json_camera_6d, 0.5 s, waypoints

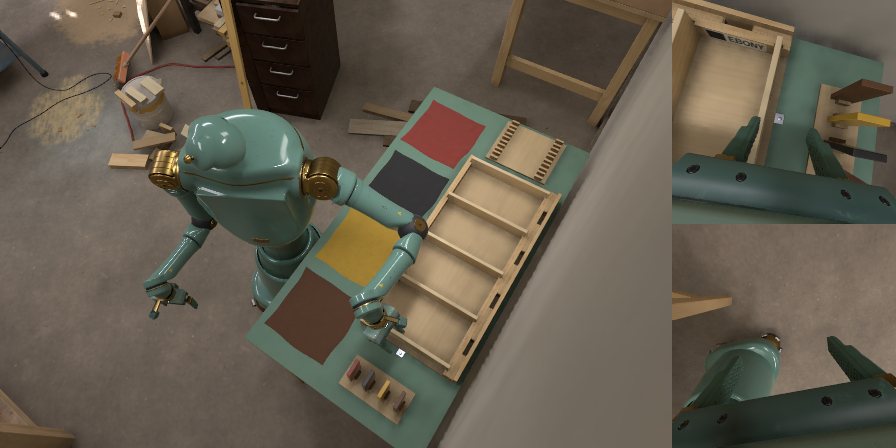R -587 302 1797, 9 45 89, -99 -7 14, 110. L 178 353 1453, 46 62 63, -57 75 -33, 62. Base. Camera 2396, -9 -45 -89
{"right": {"position": [-0.587, 0.302, 1.797], "rotation": [-0.122, 0.890, -0.440, -0.988, -0.067, 0.139], "gripper": 0.110}, "left": {"position": [0.178, 0.353, 1.453], "rotation": [0.683, 0.205, -0.701, -0.567, 0.753, -0.333], "gripper": 0.062}, "base": [0.000, 0.000, 0.000]}

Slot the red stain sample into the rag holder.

{"right": {"position": [-0.587, 0.302, 1.797], "rotation": [-0.121, 0.890, -0.440, -0.988, -0.066, 0.139], "gripper": 0.110}, "left": {"position": [0.039, 0.406, 1.439], "rotation": [0.580, 0.088, -0.810, -0.573, 0.751, -0.329], "gripper": 0.080}, "base": [0.000, 0.000, 0.000]}
